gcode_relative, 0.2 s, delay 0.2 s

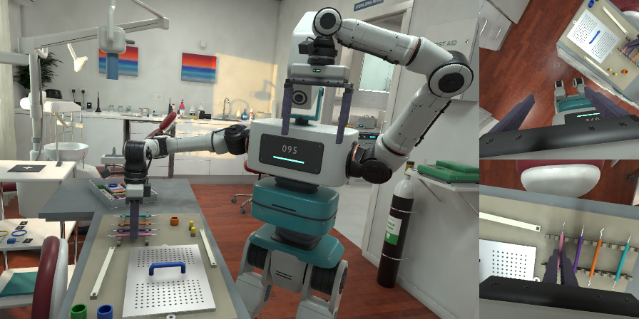R 414 -369 33, 1 0 -100, -70 -71 0, 7. L 287 103 400, 0 0 -100, 0 -100 0, 128. Base. Camera 1075 347 497, -85 -48 -21, -50 86 9

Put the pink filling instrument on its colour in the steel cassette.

T1 G91 G1 X-17.7 Y-24.3 Z19.5 A0.2 B0.3 C1.7 S0.4
